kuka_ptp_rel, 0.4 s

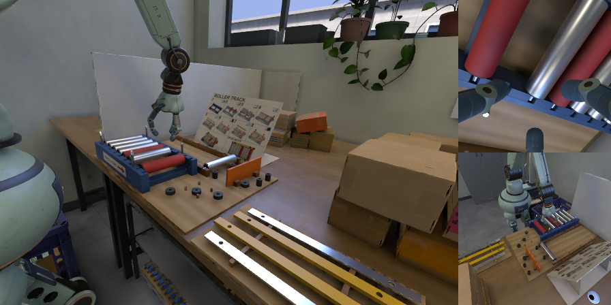R joints -2 27 117 23 32 -108, 418 71 900, -2 22 -98, 1 98 22, 55, tips 0 -36 147, 31 18 147, -31 18 146. Torso joints 292. Base. Camera 15 -581 1108, 71 62 -34, 67 -74 6

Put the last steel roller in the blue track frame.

PTP_REL {A1 3.36, A2 6.64, A3 -15.22, A4 -12.21, A5 7.47, A6 7.98}
GRIP(56.1)
